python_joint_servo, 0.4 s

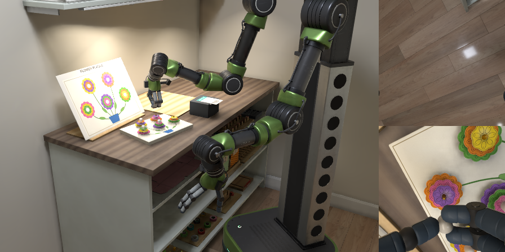R joints 8 12 102 -39 -99 -117, 532 -351 890, 0 0 -100, -13 99 0, 3, tips 0 -11 129, 12 8 130, -12 10 131. L joints 16 18 73 2 -114 -15, 566 326 765, 32 -11 -94, -95 -7 -31, 126, tips 0 75 145, 12 -74 147, -12 -74 147. Torso joints 628. Base. Camera 1011 1373 1538, -33 -86 -39, -94 35 1
right.servo_j([0.136, 0.210, 1.776, -0.680, -1.723, -2.034])
right.gripper.move(0.003)
right.move_thumb(0.000, -0.011, 0.129)
right.move_index(0.012, 0.008, 0.130)
right.move_middle(-0.012, 0.010, 0.131)
left.servo_j([0.276, 0.320, 1.280, 0.032, -1.994, -0.258])
left.gripper.move(0.126)
left.move_thumb(0.000, 0.075, 0.145)
left.move_index(0.012, -0.074, 0.147)
left.move_middle(-0.012, -0.074, 0.147)
torso.move(0.628)
base.move(0.000, 0.000, 0.000)

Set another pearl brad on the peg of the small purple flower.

right.servo_j([0.146, 0.178, 1.733, -0.658, -1.668, -1.996])
right.gripper.move(0.000)
right.move_thumb(0.000, -0.007, 0.127)
right.move_index(0.012, 0.005, 0.129)
right.move_middle(-0.012, 0.006, 0.129)
